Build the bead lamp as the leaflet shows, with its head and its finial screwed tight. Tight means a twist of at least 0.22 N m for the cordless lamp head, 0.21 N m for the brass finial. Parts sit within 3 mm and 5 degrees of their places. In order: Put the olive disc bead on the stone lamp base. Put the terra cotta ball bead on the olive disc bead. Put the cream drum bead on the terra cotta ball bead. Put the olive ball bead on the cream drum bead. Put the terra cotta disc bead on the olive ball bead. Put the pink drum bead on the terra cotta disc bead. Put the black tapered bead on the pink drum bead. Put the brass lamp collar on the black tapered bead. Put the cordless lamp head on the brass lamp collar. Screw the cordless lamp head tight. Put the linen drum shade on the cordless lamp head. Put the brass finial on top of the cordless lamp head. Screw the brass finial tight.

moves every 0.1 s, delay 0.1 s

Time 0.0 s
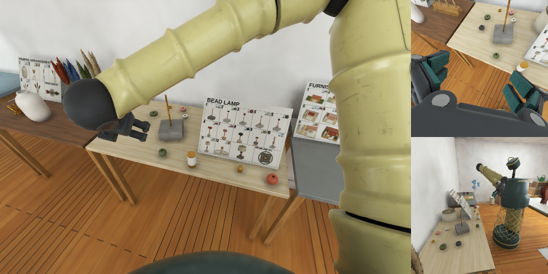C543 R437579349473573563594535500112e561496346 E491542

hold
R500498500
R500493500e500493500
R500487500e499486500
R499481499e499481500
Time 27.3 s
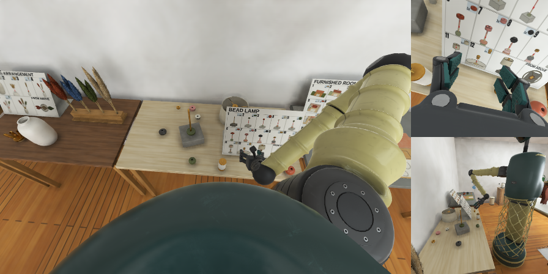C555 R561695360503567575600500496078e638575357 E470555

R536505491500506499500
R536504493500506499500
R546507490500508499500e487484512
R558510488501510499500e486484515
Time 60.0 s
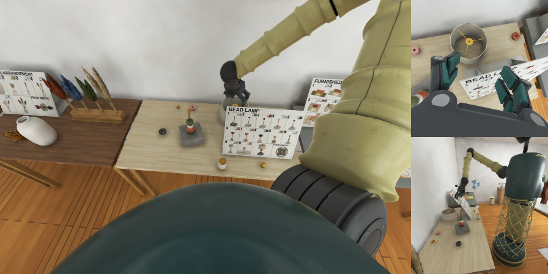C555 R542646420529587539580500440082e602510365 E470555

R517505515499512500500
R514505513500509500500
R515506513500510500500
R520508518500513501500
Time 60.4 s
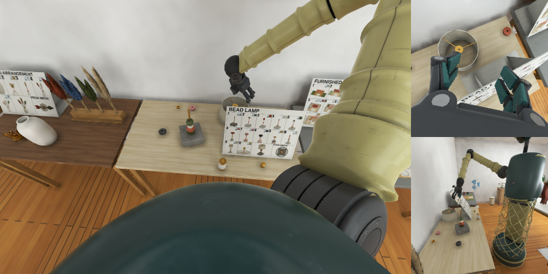C555 R550649427535588532568500427082e604513366 E470555

R526512523499517502500
R532517528499521502500
R535519530499523502500
R533520526499521502500
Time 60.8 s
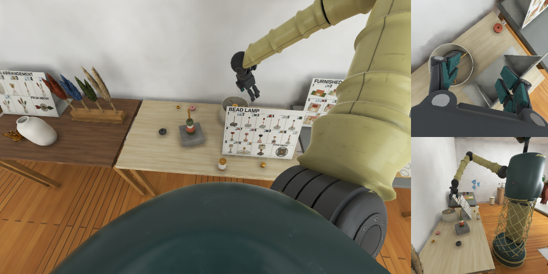C555 R562655438539590520545500411082e605519369 E470555

R528518519500518502500
R521513512500513501500
R514509507501508500500
R507504504501504500500
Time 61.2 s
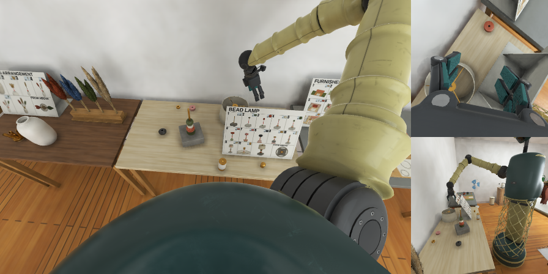C555 R573662446541591509522499403082e606528372 E470555

hold
hold
hold
hold
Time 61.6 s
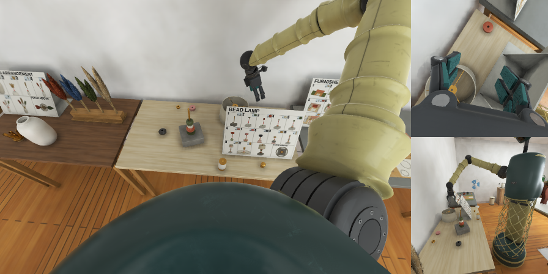C555 R574663446541591508520500402082e606529372 E470555

R505505500
R513511501
R521517502500499499500
R528522503
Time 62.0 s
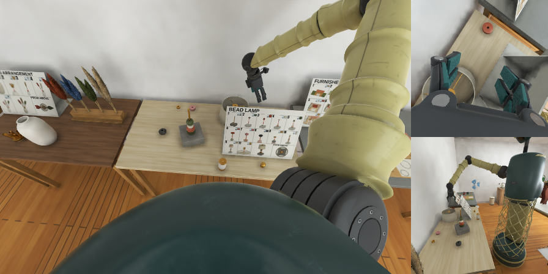C555 R578667447541591508520500402082e607531373 E470555

R536530504501498499500
R542535504501498499500
R547539505501498499500
R550541506501498499500
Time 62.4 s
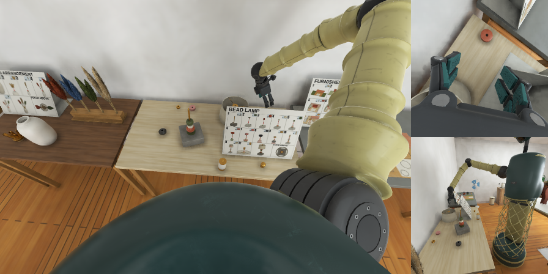C555 R594680449542590509523500403082e611539373 E470555

R550542506501498498500
R550541506501498498500
R547538506501497498500
R543534505
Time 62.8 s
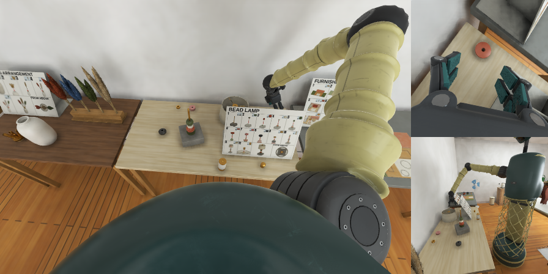C555 R616699452544589511525499403082e613552374 E470555

R535529503501498499500
R528523502
R519515501
R511508500502499499500
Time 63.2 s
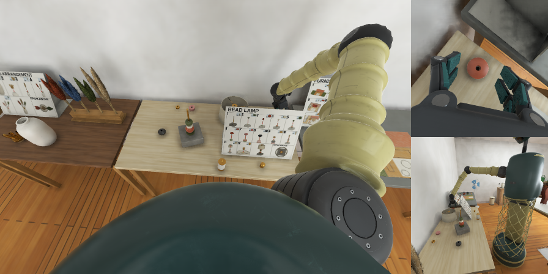C556 R629712453545589511527499404082e612563374 E470555

R503502499
hold
hold
hold
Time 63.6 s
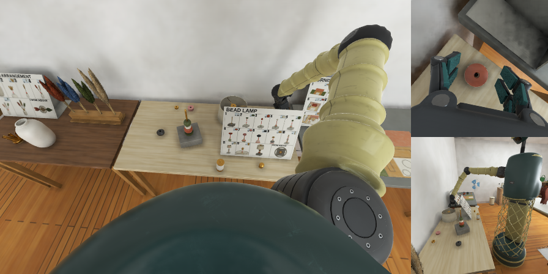C556 R628715451545588513528500404082e607563371 E470555

hold
hold
R495496496
R494496496
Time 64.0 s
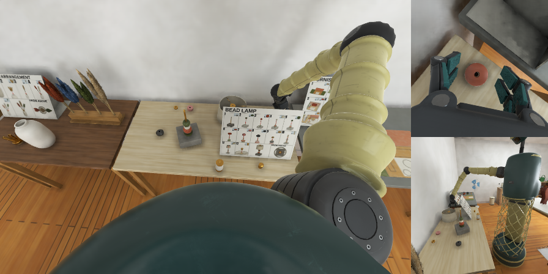C556 R626714450545588514528501404082e606561370 E470555

R494496495
R496498495499500500500
hold
hold
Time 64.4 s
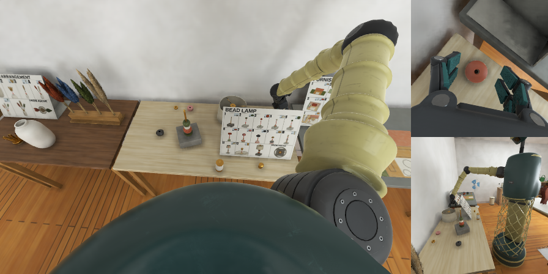C556 R625713449545588513528500404082e606560370 E470555

R501504499
R504509500
R506513500
R506514500
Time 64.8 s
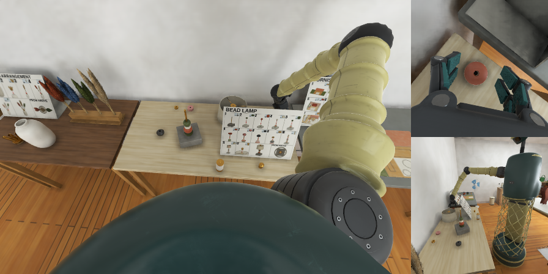C556 R627715451545588513528500404082e607562371 E470555

R503514499
R501511499
R500507499
hold
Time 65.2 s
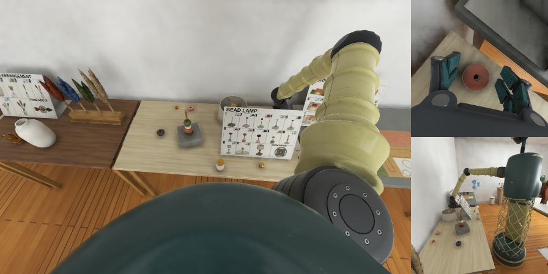C556 R630721452545588513528500404082e606567373 E470555

hold
hold
hold
hold
R500500498
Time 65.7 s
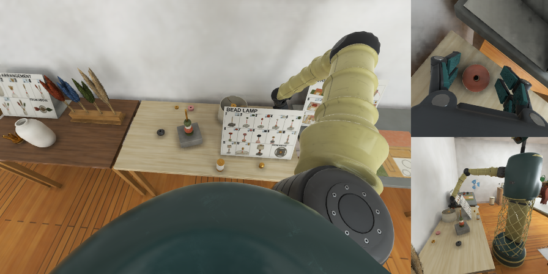C556 R630721452545588513528500404082e606568374 E470555

R501502499
R501502499
hold
hold
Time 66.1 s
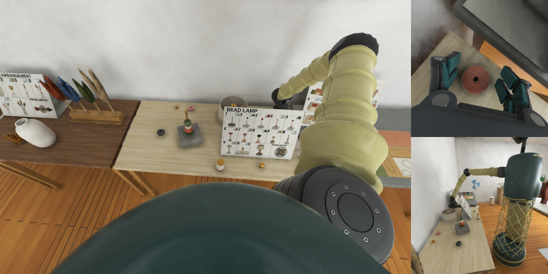C556 R632722452545588513528500404082e606569374 E470555

hold
R499499498500500500468
hold
R498499498
hold
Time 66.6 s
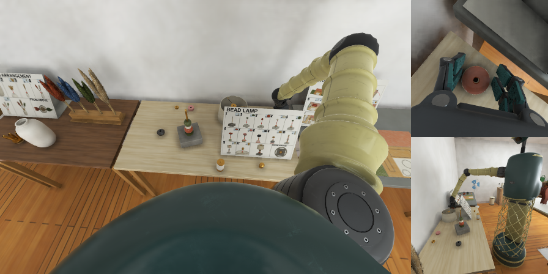C556 R632722452545588513528500404056e606569374 E470555

hold
hold
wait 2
R497491498
R495483497500499500500
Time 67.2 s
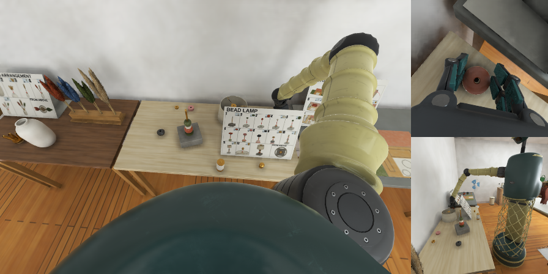C556 R631721452545588513528500404056e606569374 E470555

R488476494500497500500
R481473492500494500500
R472472492500492499500
R466474491499491499500
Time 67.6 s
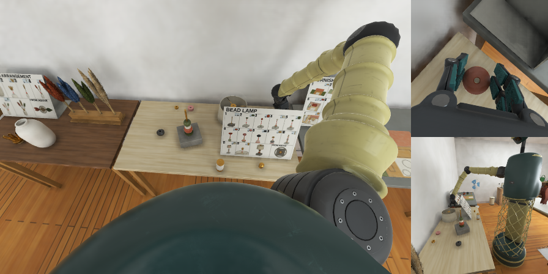C556 R625711450544588517534501406056e609561370 E470555

R457474494499489500500
R450472497499487500500e492487503
R444471499499485499500
R441471501499484500500
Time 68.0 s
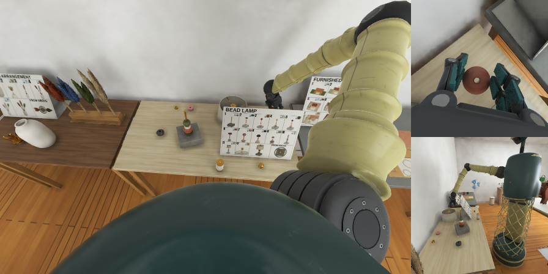C556 R606700448540588524551500414056e608549368 E470555

R443473502499484500500
R448476503500486500500
R457481503500488500500
R465486504500490501500
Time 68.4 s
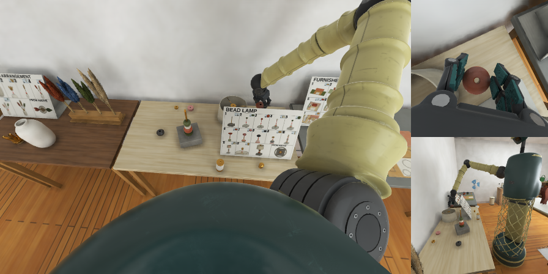C556 R583688450535588533569500427056e603539370 E470555

R475491503499493501500
R483494502499495500500
R486495503500495501500
R484494504500494501500
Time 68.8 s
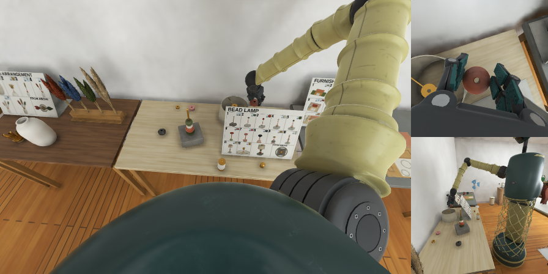C555 R577682454531588536577499436056e605536375 E470555

R478492504500492501500
R470489503500490501500
R458483499500487501500e483484503
R447477494500484500500e479480503
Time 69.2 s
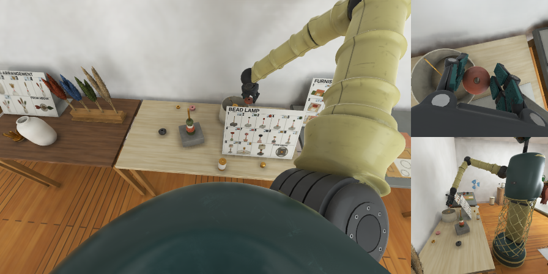C556 R566678455525588540584500446056e602534375 E470555

R439474488500483499500e480481502
R437475483500482500500e483483501
R437476479500481500500
R439479475499481500500
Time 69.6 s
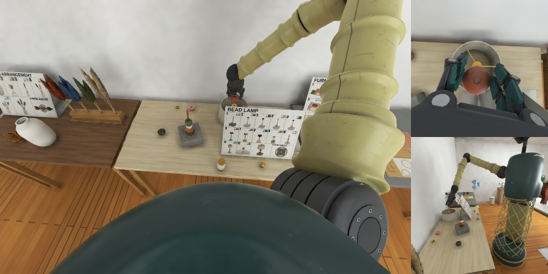C556 R539668449514588545595500470056e591525375 E470555

R441483472499481500500
R445485469500481501500
R449487467500481501500
R453489465499481501500
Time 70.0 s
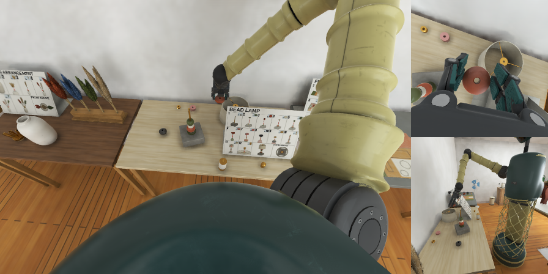C555 R517660438502588548600499498056e587518377 E470555

R452490462499481501500
R450489459499482501500e480488500
R452489459499483500500e477488500
R457491463500485500500e479492501
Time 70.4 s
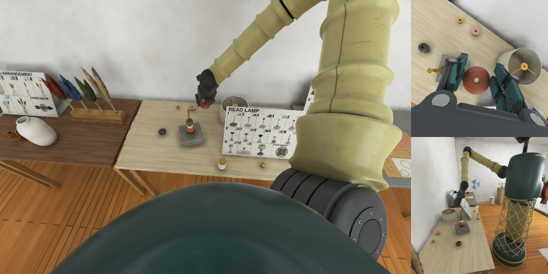C555 R493655418487588545596499528056e576511377 E470555

R466493470500487501500e483493500
R474495477499489501500e485494500
R481496483499492501500
R486497487500495500500
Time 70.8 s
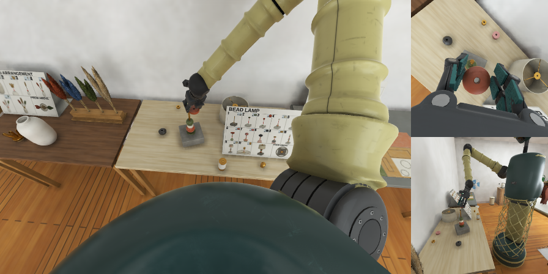C555 R481653407479588542590500544056e569509377 E470555

R492497493
R497498498
hold
hold
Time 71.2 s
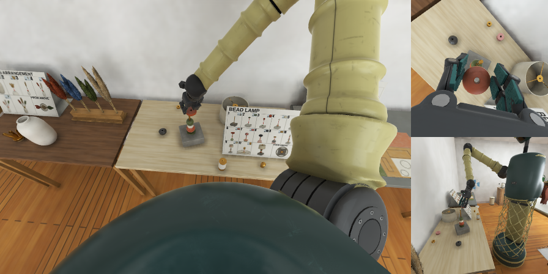C555 R479652406479588542589500545056e568509377 E470555

hold
hold
R501499501
hold
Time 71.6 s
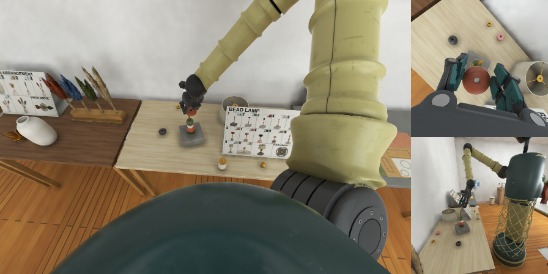C555 R479652406479588542589500545056e568509377 E470555

hold
hold
hold
R496500505
R492501513
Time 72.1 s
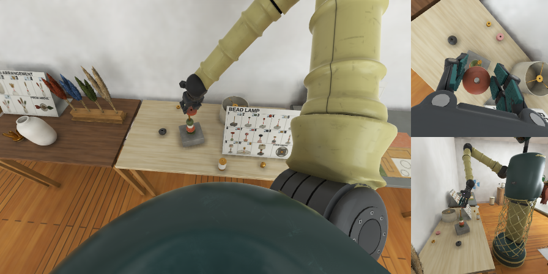C555 R479652406479588542589500545056e568509377 E470555

R490501518
R489501520
R492503515
R495506508
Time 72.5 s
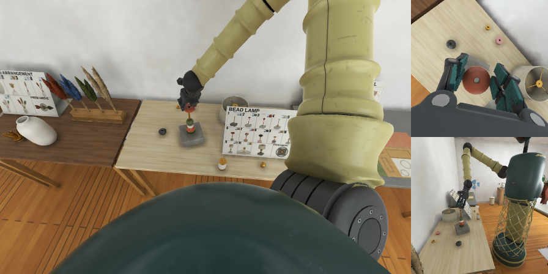C555 R475653414479588542589500545056e563509378 E470555

R498509503
R500512501
R500517500
R500522499
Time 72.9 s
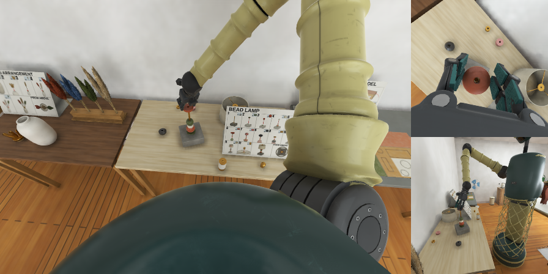C555 R474657416479588542589500545056e561512380 E470555

R500528499
R500533500500499500500
R500532500
R500526499e496523509
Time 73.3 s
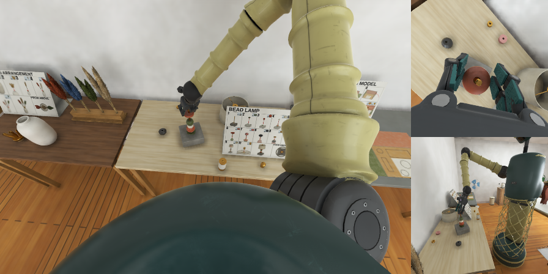C555 R474669416479588542589499546056e560523385 E470555

R500519499
R500512499
R500506499
hold
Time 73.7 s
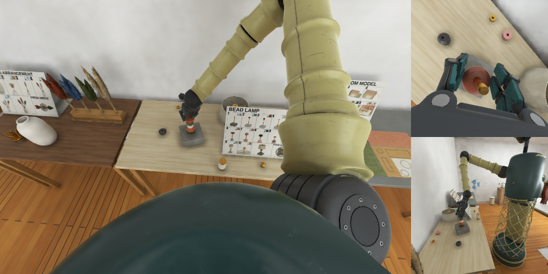C555 R474678416479588542589500546056e559531388 E470555

hold
R499500500500500500522
hold
hold
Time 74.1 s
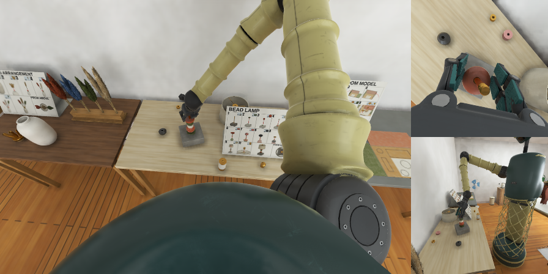C555 R474678416479588542589500546059e559531388 E470555

R500499499
hold
hold
hold
R503496493500500500492
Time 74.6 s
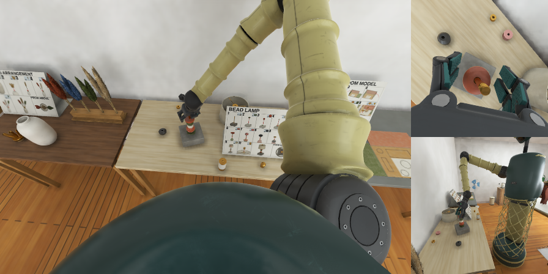C555 R474678416479588542589500546078e559531388 E470555

R507492486
R511488479
R513487475
R511487479
